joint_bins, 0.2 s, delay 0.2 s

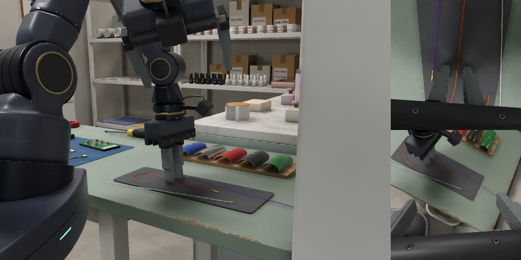R joints 86 -43 113 107 67 55 75, 332 163 249, 8 63 -77, 97 13 21, 110. L joints 66 15 28 134 -49 26 -23, 261 365 17, 6 -3 -100, -45 -89 1, 18. Torso joints 534. Base. Camera 443 -389 279, -17 96 -21, 98 17 -1

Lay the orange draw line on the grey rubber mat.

128 128 128 128 128 128 128 255 140 115 139 128 155 131 105 70 128 128 128 128
